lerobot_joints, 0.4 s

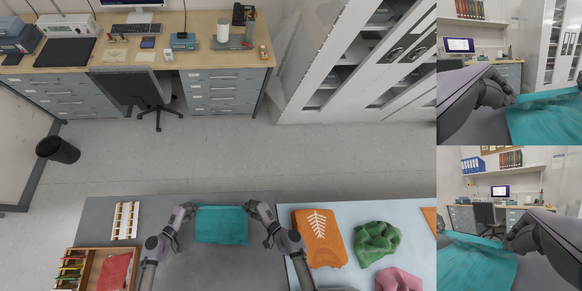R joints -33 9 102 98 -31 -60, 278 -133 878, 28 67 -69, 93 0 37, 0, tips 14 40 125, 20 48 125, 5 48 125, -12 43 56, -28 40 51. L joints -34 2 103 90 -30 -59, 279 102 879, 31 -65 -69, -92 -3 -38, 0, tips 14 -42 125, 21 -49 125, 5 -49 126, -12 -43 55, -28 -40 51. Torso joints 641. Base. Camera 220 -2 1732, 41 -1 -91, -3 -100 0
{"right_j1.pos": -33.3, "right_j2.pos": 9.3, "right_j3.pos": 101.8, "right_j4.pos": 97.9, "right_j5.pos": -30.6, "right_j6.pos": -59.8, "right_grip.pos": 0, "right_thumb_x.pos": 13.9, "right_thumb_y.pos": 40.1, "right_thumb_z.pos": 125.2, "right_index_x.pos": 20.5, "right_index_y.pos": 48.1, "right_index_z.pos": 124.9, "right_middle_x.pos": 5.0, "right_middle_y.pos": 47.9, "right_middle_z.pos": 125.1, "right_ring_x.pos": -11.8, "right_ring_y.pos": 43.0, "right_ring_z.pos": 55.7, "right_little_x.pos": -27.8, "right_little_y.pos": 40.2, "right_little_z.pos": 51.2, "left_j1.pos": -34.4, "left_j2.pos": 2.3, "left_j3.pos": 103.4, "left_j4.pos": 90.3, "left_j5.pos": -29.7, "left_j6.pos": -58.9, "left_grip.pos": 0, "left_thumb_x.pos": 13.5, "left_thumb_y.pos": -42.0, "left_thumb_z.pos": 124.8, "left_index_x.pos": 20.5, "left_index_y.pos": -48.8, "left_index_z.pos": 124.9, "left_middle_x.pos": 5.0, "left_middle_y.pos": -49.1, "left_middle_z.pos": 126.3, "left_ring_x.pos": -11.8, "left_ring_y.pos": -42.8, "left_ring_z.pos": 55.4, "left_little_x.pos": -27.7, "left_little_y.pos": -40.2, "left_little_z.pos": 51.1, "t1.pos": 641.3, "forward.pos": 0.0, "left.pos": 0.0, "turn_left.pos": 0.0}

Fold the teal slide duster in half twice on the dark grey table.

{"right_j1.pos": -33.6, "right_j2.pos": 9.6, "right_j3.pos": 101.4, "right_j4.pos": 99.0, "right_j5.pos": -30.6, "right_j6.pos": -60.8, "right_grip.pos": 0, "right_thumb_x.pos": 18.0, "right_thumb_y.pos": 64.3, "right_thumb_z.pos": 115.1, "right_index_x.pos": 19.8, "right_index_y.pos": 37.6, "right_index_z.pos": 119.9, "right_middle_x.pos": 5.0, "right_middle_y.pos": 38.2, "right_middle_z.pos": 119.5, "right_ring_x.pos": -11.6, "right_ring_y.pos": 42.7, "right_ring_z.pos": 56.1, "right_little_x.pos": -27.5, "right_little_y.pos": 40.3, "right_little_z.pos": 51.1, "left_j1.pos": -34.6, "left_j2.pos": 2.5, "left_j3.pos": 103.0, "left_j4.pos": 91.4, "left_j5.pos": -29.7, "left_j6.pos": -60.1, "left_grip.pos": 1, "left_thumb_x.pos": 17.3, "left_thumb_y.pos": -64.9, "left_thumb_z.pos": 115.0, "left_index_x.pos": 19.6, "left_index_y.pos": -38.9, "left_index_z.pos": 120.7, "left_middle_x.pos": 5.0, "left_middle_y.pos": -37.0, "left_middle_z.pos": 119.5, "left_ring_x.pos": -11.5, "left_ring_y.pos": -42.0, "left_ring_z.pos": 56.1, "left_little_x.pos": -27.5, "left_little_y.pos": -40.3, "left_little_z.pos": 51.0, "t1.pos": 641.3, "forward.pos": 0.1, "left.pos": 0.2, "turn_left.pos": 0.0}
